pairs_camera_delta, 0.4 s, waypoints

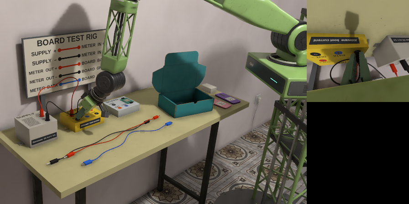R -316 64 1408, -63 60 49, -36 33 -87, 10. Base. Camera 1502, 8 -91 -40

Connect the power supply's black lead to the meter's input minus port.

position x=-1 y=+11 z=+5 rotation rx=-0.3 ry=+0.2 rz=-0.6 grip=-10 | base forward=+0 left=+0 turn_left=+0.0
